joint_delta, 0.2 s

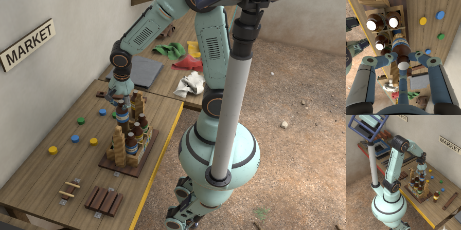R joints -6 7 131 -10 33 52, 366 19 263, 9 -8 -99, 79 -60 12, 26, tips 0 -22 146, 17 10 146, -18 10 146. Torso joints 315. Base. Camera -21 805 1041, 15 -71 -69, -96 -28 8

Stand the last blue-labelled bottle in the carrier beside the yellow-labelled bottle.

R493504515496486524485t500513495i484490492m514493493 B500500500
